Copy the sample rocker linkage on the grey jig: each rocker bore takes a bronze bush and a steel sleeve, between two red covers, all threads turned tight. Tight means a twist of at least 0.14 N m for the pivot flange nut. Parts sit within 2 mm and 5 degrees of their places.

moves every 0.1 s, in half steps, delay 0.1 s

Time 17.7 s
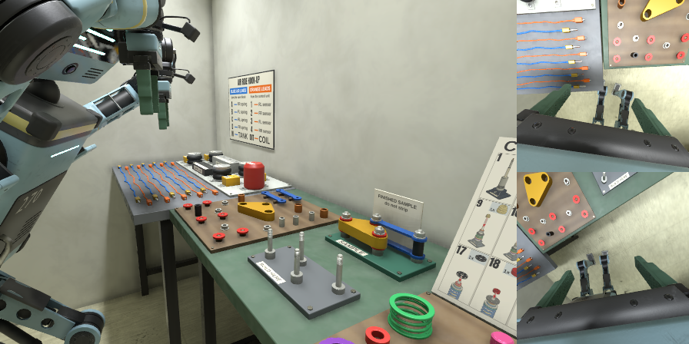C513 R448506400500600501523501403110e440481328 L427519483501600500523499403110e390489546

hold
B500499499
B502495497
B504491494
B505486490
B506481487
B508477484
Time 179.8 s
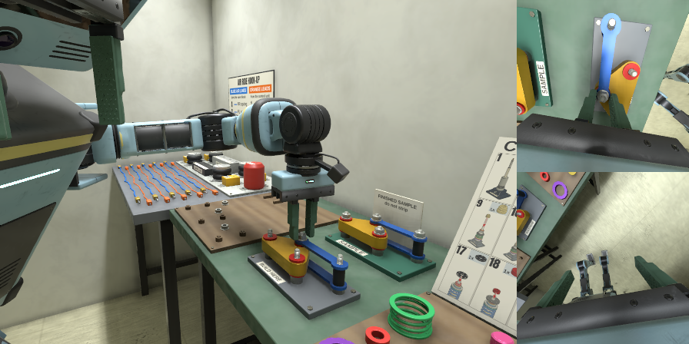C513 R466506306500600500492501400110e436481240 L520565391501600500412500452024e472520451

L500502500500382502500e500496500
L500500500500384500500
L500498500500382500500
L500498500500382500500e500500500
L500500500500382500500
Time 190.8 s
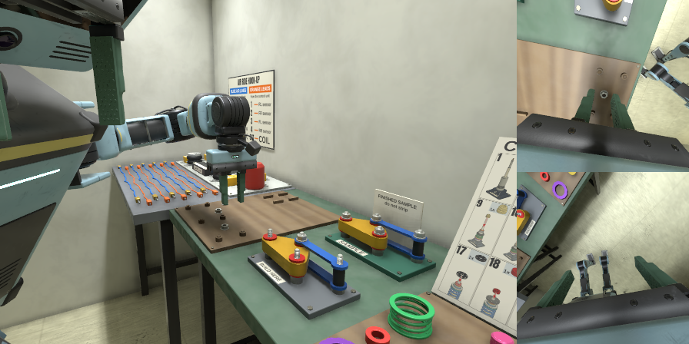C513 R466506306500600501492501400110e436481240 L481561432501600500414501449030e435519490

L475530525500442502500
L484532516500454500500
L491530509500468500500
L496522503500484500500
L500514502
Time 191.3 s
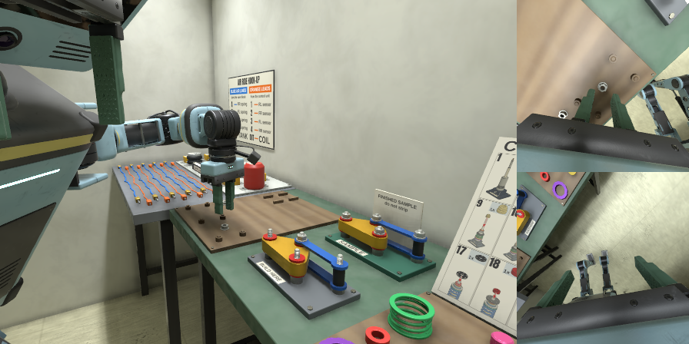C513 R466506306500600501492501400110e436481240 L476569437500600499444500417030e426522495

hold
hold
hold
L500508498
L498518498502500500500
L498528500
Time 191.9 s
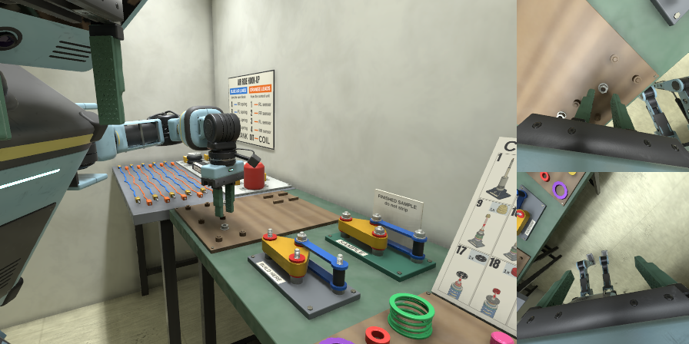C513 R466506306500600501492501400110e436481240 L476571437501600499445500417030e425522495

L500532500
L500528500
L500520500
L500512500
L500508500
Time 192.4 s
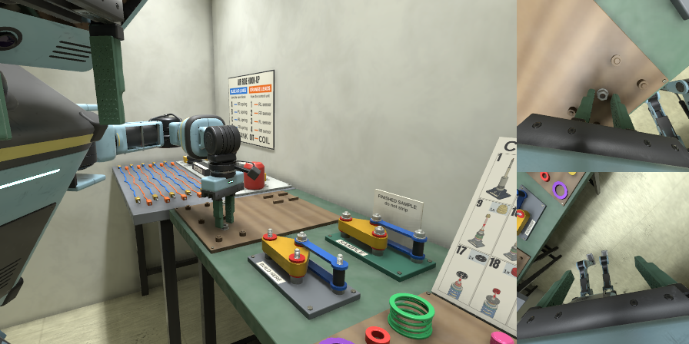C513 R466506306500600500492501400110e436481240 L476578437501600500445501417030e425524495

hold
hold
L500500500500500500492
hold
hold
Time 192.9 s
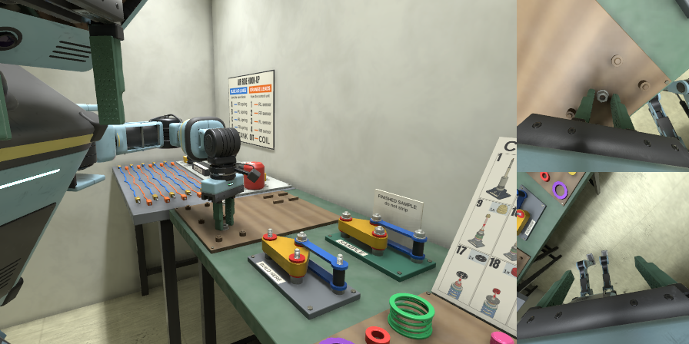C513 R466506306500600500492501400110e436481240 L476579437501600500445501417028e425524495

L500500500500500500492
hold
L500500500500500500493
hold
L500500500500500500493
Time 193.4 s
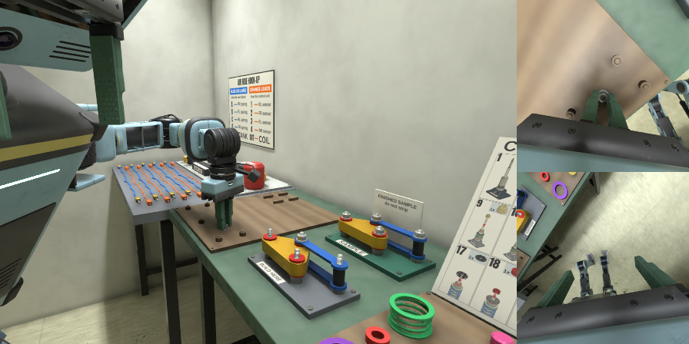C513 R466506306500600500492501400110e436481240 L476579437501600500445501417017e425524495

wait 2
L500488500
L502472500500498500500
L504448497500492500500
L510430487500484500500e519478494
L523430473500468500500
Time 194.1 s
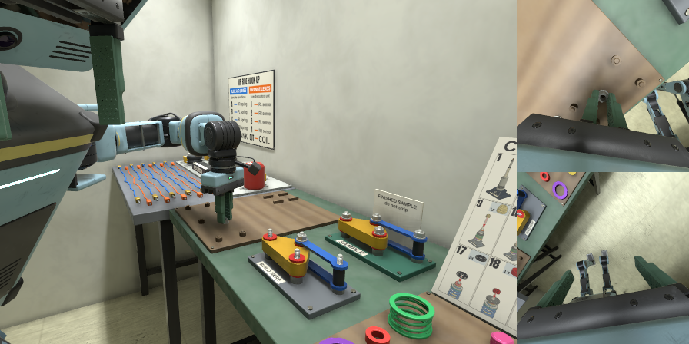C513 R466506306500600500492501400110e436481240 L477573437501600500447501415016e426523494

L536440456500450502500
L550462440500434502500
L561480429500426500500
L566492421500416498500e582482441
L566498419500410498500e579482433
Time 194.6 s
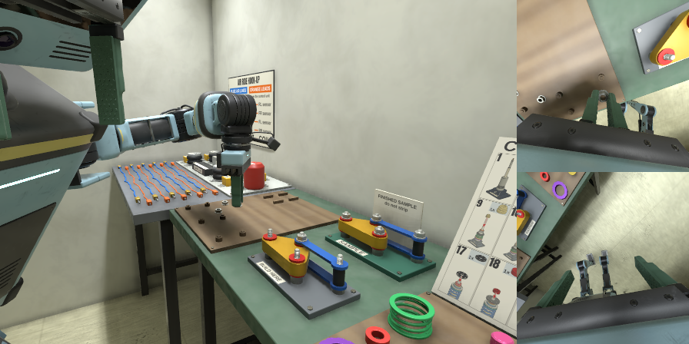C513 R466506306500600500492500400110e436481240 L488559423500600500494500400016e444518485

L566500419500404498500e571486432
L566502419500402498500e567492426
L566500419498402498500e562490421
L566502419498404500500e554488420
L566500419500406500500
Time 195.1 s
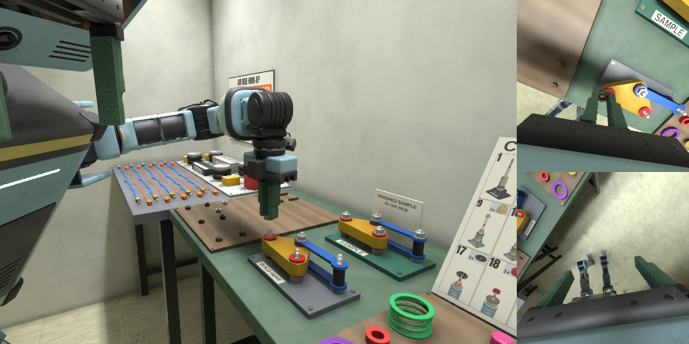C513 R466506306500600500492500400110e436481240 L506559401500600500574500433016e463514465

L566500419500410498500
L568500420500418498500
L566502421500428498500
L561502427500440498500
L554504436500452498500
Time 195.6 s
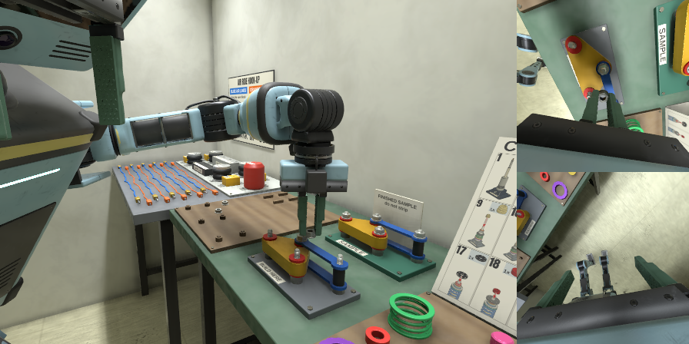C513 R466506306500600500492500400110e436481240 L524559379499600499600501507016e475512438

L538506456500472498500
L523508475
L511506491
hold
hold
